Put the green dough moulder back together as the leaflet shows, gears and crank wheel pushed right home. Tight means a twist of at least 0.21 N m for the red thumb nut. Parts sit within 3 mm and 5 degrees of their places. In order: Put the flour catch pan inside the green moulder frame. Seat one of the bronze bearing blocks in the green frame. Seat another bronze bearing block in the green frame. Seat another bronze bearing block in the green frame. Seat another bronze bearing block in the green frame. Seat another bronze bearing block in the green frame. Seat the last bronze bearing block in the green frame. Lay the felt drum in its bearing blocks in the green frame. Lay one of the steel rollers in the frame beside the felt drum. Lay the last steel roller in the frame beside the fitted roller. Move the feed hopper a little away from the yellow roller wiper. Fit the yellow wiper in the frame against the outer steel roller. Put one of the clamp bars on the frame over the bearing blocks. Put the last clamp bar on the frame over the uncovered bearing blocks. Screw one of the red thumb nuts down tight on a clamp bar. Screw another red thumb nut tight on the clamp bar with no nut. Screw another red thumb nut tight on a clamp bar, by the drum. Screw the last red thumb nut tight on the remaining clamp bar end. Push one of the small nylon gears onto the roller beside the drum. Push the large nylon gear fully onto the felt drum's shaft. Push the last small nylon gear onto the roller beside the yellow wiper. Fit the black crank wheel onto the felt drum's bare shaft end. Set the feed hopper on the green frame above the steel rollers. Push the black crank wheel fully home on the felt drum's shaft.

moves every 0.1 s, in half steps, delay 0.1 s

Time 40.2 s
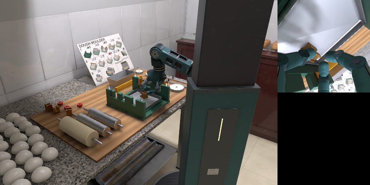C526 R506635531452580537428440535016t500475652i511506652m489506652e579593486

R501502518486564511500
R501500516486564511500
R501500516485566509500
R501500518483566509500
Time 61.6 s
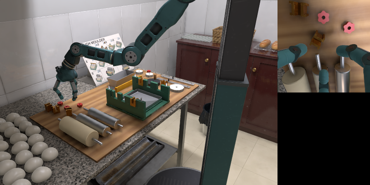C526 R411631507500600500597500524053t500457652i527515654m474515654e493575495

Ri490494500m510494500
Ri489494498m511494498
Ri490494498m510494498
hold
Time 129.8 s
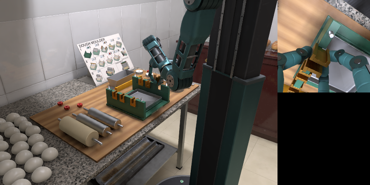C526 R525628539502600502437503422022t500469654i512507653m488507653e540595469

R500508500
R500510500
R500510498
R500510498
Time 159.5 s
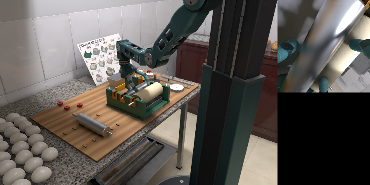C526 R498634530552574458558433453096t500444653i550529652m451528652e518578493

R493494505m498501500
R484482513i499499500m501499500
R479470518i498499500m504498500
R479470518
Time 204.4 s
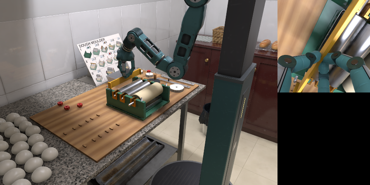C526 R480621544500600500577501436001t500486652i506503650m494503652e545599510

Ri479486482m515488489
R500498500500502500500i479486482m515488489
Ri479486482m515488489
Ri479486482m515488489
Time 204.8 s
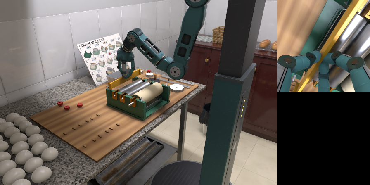C526 R480621544499600500577501436001t500486652i506503650m494503652e545599510

Ri479486482m515488489
R498502498504500499500i479485482m515488489
R497504496506500499500i479485481m515488489
R497508496i479485481m515488489
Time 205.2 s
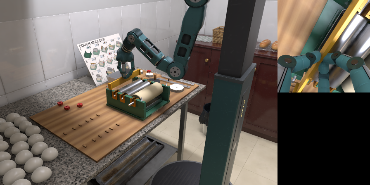C526 R480621544500600502577501436001t500486652i506503650m494503652e545599510

R500510498502500500500i479485481m515488489
R500510500i479485481m514488489
R500508500i479485481m514488489
R502506502i479485481m514488489
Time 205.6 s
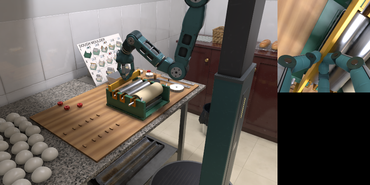C526 R480623544500600503577502436001t500486652i506503650m494503652e546599509

R503506504i479485481m514488490
R503506504i479485481m514488490
R502506502i479485481m514488490
R502508502498500502500i479485481m514488490
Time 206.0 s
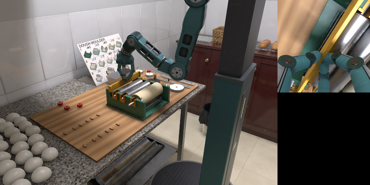C526 R480625544500600503577502436001t500486652i506503650m494503652e547599509

R502510502i479485481m514488490
R502512502496500503500i479485481m514487490
R500510502496500503500i479485481m514487490
R500510502496500503500i479485481m514487490
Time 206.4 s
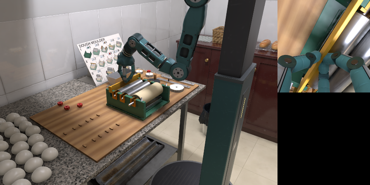C526 R480627544498600501577502436001t500486652i506503650m494503652e549599508

R500512500i479485480m514487489
R500512500i479485480m514487489
R500512500i479485480m513487489
R502510500t500519490i479486482m522487482
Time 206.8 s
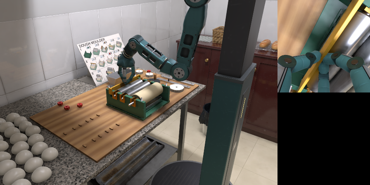C526 R480629544497600500577502436001t500486652i506503649m494503652e550599508

Ri479486482
Rt500520489i482489487
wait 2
Rt500514493i487493492m515492490
Rt500503499i497498498m504498498
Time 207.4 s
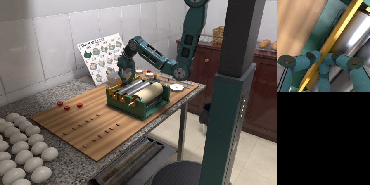C526 R480630544497600500577502436001t500486652i506503650m495503652e550600508

Rt500499500i501500500m499500500
Rt500499500m499501500
Rt500499500i501501500m498501500
R500502500t500498499i502501499m498501500
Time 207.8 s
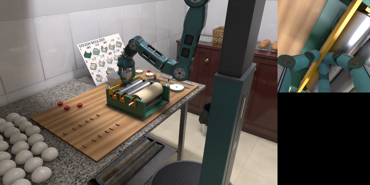C526 R481630544497600500577502436005t500484653i507504650m494504652e550600508

Rt500496499i504503500m492504500
Ri506503501m489506501
Rt500499500i507504503m488507502
Rt500501500i507504503m489506502
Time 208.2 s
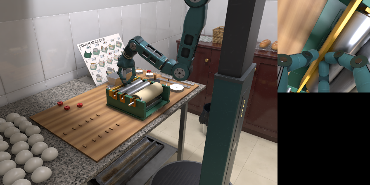C526 R480630545497600500577502436014t500480652i511506650m489507650e550599508

R502498500t500502500i507504503m490506503
R502486498i507504503
R502472498i507504503m493504503
R500456500i503502501m496502502
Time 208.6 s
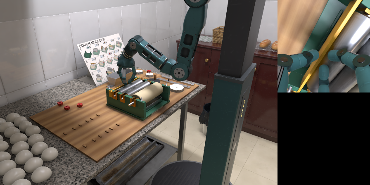C526 R481628544497600500577502436024t500482652i517510653m480512652e549599508

R500448500i498499499m504498500
R498452500m506497499
R498464500
R500480500i498499500
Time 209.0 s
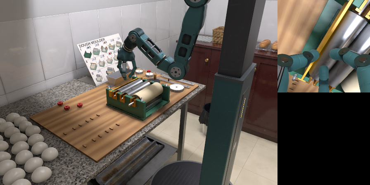C526 R481619544497600500577502436023t500482652i518510653m481511653e546599510

hold
hold
hold
hold
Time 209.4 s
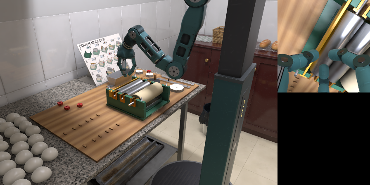C526 R481617544497600500577502436020t500482652i516509653m483510652e544598511

hold
Rt500499501i501501501m500500501
Rt500487504i511507504m490506504
Rt500464507i531518506m470517506
Rt500449502i546527501m454527501
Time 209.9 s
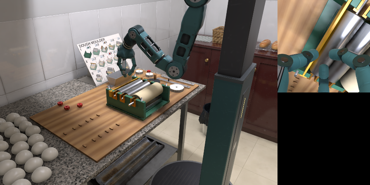C526 R481617544497600500577502436027t500478654i519511654m481511654e544598511

Rt500453496i544526495m456526495
Rt500469493
Rt500484495
Ri505503498
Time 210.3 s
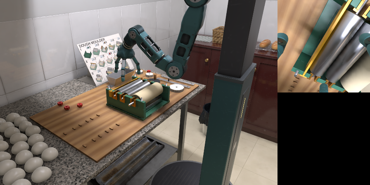C526 R481617544497600500577502436141t500421654i568539654m432539654e544598511

hold
Rt500501500m499501500
hold
R505500505500502500500t500507500i496498500m504498500
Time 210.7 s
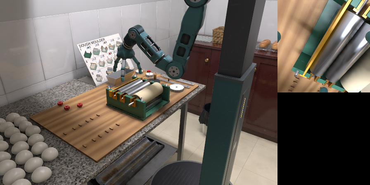C526 R481617544497600500577502436148t500415652i573542652m427542652e544598511

R518502519498512500500t500511500i492495500m510494500
R535504534496522499500t500512500i490494500m510494500
R554506551493534497500t500509500i490494500m510494500
R567508565491540498500t500506500i490494500m510494500
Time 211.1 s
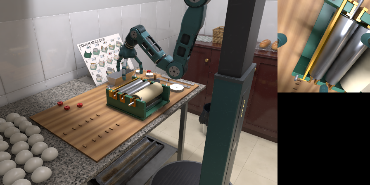C526 R486617549498600498569500428128t500428652i563536653m437536653e546599512

R574510569493546497500t500505500i490494500m510494500
R577510571493546497500t500505500i490494500m510494500
R579512571495548497500t500507500i490494500m510494500
R580514568495548497500t500508500i490494500m510494500
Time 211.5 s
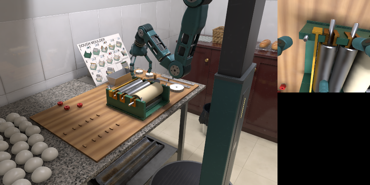C526 R502620564497600492542494409104t500435652i551529653m450529652e549599515

R580520566497546494500t500509500i490494500m510494500
R580526566499544494500t500509500i490494496m510494495
R579532564501542494500t500509500i490494491m510494490
R579538560501542494500t500508500i490494486m510494486
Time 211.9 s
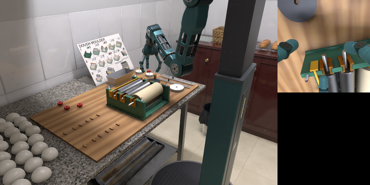C526 R519624578497600491509491401076t500447652i537522650m463521650e552599518

R578540558503540493500t500511496i494496491m504498494
R578542556503540493500t500512491i496498493m504498494
R578544556505540493500t500511488i498499496
R578546556505540495500t500510491i500500499m501500500
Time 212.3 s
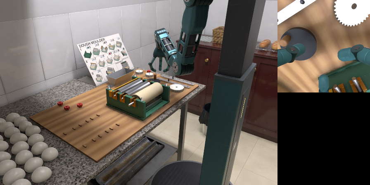C526 R534632589498600491482491402055t500459648i529517639m471517640e554598520

R578544556507538495500t500506500i495497498m504498498
R576544557507538495500t500498502i499500500m501500499
R572544556507536497500t500500497
R565542551507532497500t500501496i498499499m502499498
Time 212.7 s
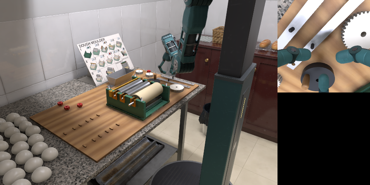C526 R553643602499600495451495413046t500466642i526515636m474515637e556597527

R553534541507526497500t500500498i501501500m499500500
R536522530506520497500t500500498
R517510515504510499500t500501498
hold
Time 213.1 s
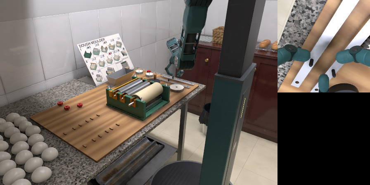C526 R562649610500600499437499422046t500467638i526515636m474515636e558595531

Rt500501499
hold
hold
R498510500
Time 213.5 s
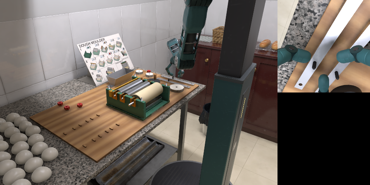C526 R563649610500600500437499423046t500469636i527516636m473516637e558595531

R498520500
R498528500
R498532500
R498532500502500498500
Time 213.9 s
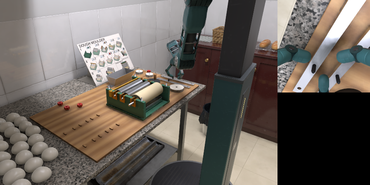C526 R563653610500600500437499423046t500469636i527516636m473516637e558595531

R498528498
R500522498
R500514500
R500506502
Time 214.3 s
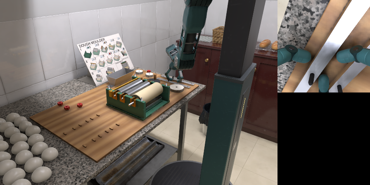C526 R562659610501600500437500423046t500469636i527516636m473516637e557595531

hold
hold
Rt500504500i496497500m504497500
Rt500510500i491495500m509495500
Rt500511500i490494500m510494500
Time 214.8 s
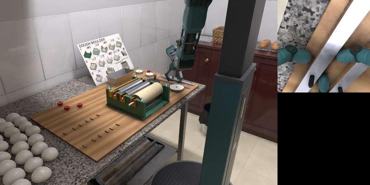C526 R562659611501600500437501423041t500471636i525515636m475514636e557595531

Rt500510500i490494500m510494500
Rt500498499i499500499m501499499
Rt500502496i496498495m504497495
Rt500506494i492495493m508495493
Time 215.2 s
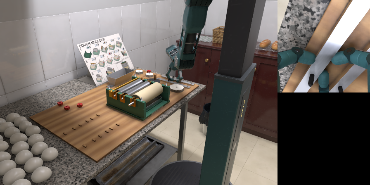C526 R562659611501600500437501423029t500475637i519511637m481511637e557595531

hold
R500496498t500509496i492495496m508495496
R500490498t500509497
R500480500i494496497m506495496
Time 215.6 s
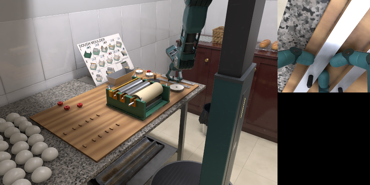C526 R562660610501600500437501423025t500475635i517510634m484509634e557595531

R500472502t500510495i495496496m506495496
R500470500i496496497m505495497
R500472500i496496497m505495497
R500480500i496495497m505495496
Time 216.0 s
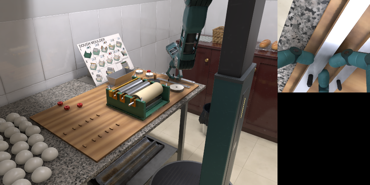C526 R562655610501600500437501423024t500475636i516509634m484509635e557596531

Ri496495497m504495496
Ri496495497m504494496
Ri496495497m504494496
Ri497494497m504494496
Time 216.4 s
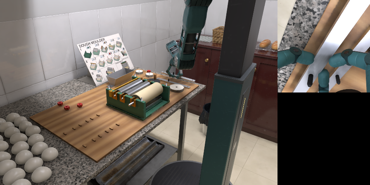C526 R562652610501600500437501423024t500475636i516509635m485509635e557596531

R500496500i497494496m504493495
R500484500i497494496m504493495e500486500
R500470500i497494496m503493496e500470500
R500458500i498494496m503493496e500458500
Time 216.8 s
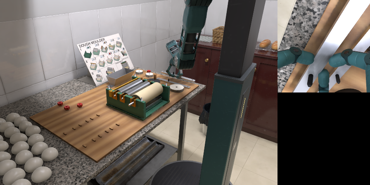C526 R562651610501600500437501423024t500475636i516509635m485509635e557595531

R502448498i498494497m503493496e500456500
R500444500i498494497m503493496e500456500
R500452500i498493497m502493496e500458500
R500458500t500511494i498493497m502493497e500458500
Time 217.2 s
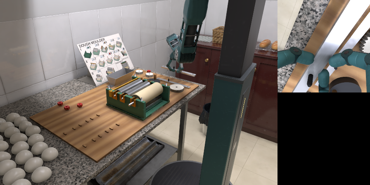C526 R562639610501600500437501423024t500475636i516509635m485509635e557583531

R500458498i499493497m502493497e500458500
R500458498i499493498m502493497e500458500
R500458500i499493498m502492497e500458500
R500458500i499493498m501492497e500458502
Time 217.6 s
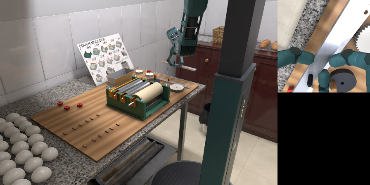C526 R562631610501600500437501423024t500475636i516509635m485509635e557574531

R500458500i499493497m501492497e500458502
R500464500i499493497m501492497e500458500
R500478500i499493497m501492497e500466500
Ri499493497m501492497
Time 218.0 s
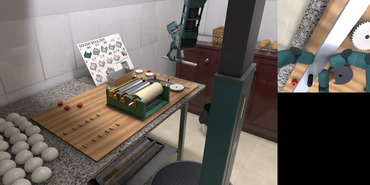C526 R562623610501600500437501423024t500475636i516509635m485509635e557568531

Ri499493497m501492497
Ri499493497m501493497
Rt500511493i499493497m501493497
Ri499493497m501493497
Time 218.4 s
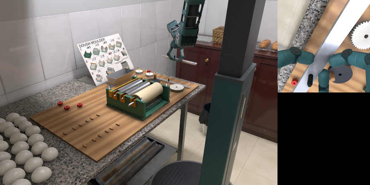C526 R562622610501600500437501423024t500475636i516509635m485509635e557566531

R493498493i499493497m501493497
R479498477500502500500i499493497m501493497
R460498459498502500500i499493497m501493497
R442500442498502500500i499493497m501493497
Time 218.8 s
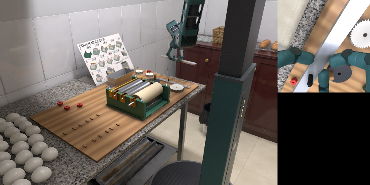C526 R560622609501600500436501423024t500475636i516509635m485509635e557566529

R432498431498502500500i499493497m501493497
R429498424i499493497m501493497
R428498420496502501500i499493497m501493497
R427498418i500493497m501493497
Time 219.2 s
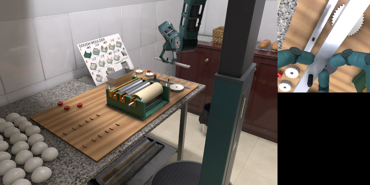C526 R547622595501600499435500424024t500475636i516509635m485509635e555569519

R430496420496500503500i500493497m501493497
R429496418i500493497m501493497
R431498415i500493498m501493497
R433502415496500503500i500493498m501493497
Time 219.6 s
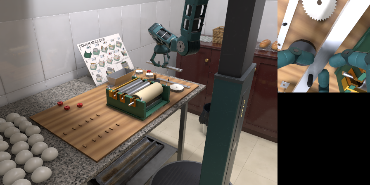C526 R532622577500600498435498424024t500475636i516509635m485509635e556570510

R437506416496498503500i500493498m501493497
R442512419496498503500i500493498m501493497
R448516428496498503500i500493498m501493497
R461520442i500493498m501493497
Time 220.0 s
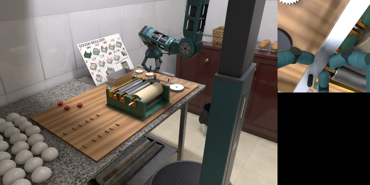C526 R518623560499600497435497424024t500475636i516509635m485509635e558570505

R474516462i500493498m501493498
R488508482i500493498m501493498
Ri500493498m501493498
R500500500498498502500i500493498m501493497
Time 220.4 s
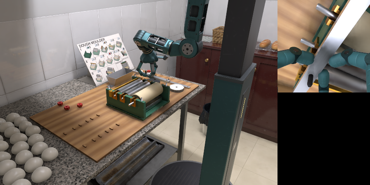C526 R512626551498600496436496423024t500475636i516509635m485509635e558570505

Ri500493498m501493497
R500498500i500493498m501493497
Ri500493498m501493497
R500502502498500498500i500493498m501493498
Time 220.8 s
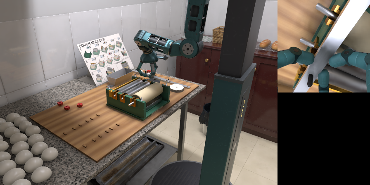C526 R512626551497600496437495423024t500475636i516509635m485509635e558570504

R500506502t500511493i500493498m501493498
R498508502i500493498m501493498
R500508500498498500500i500493498m501493497
R500508500i500493498m501493497
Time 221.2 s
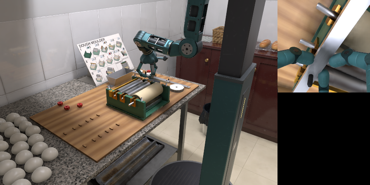C526 R512628551498600494437494423024t500475636i516509635m485509635e558570505

R502510500500500500500i500493498m501493497
R500512500i500493498m501493497
R500510500i500493498m501493497
R500510500i500493498m501493497
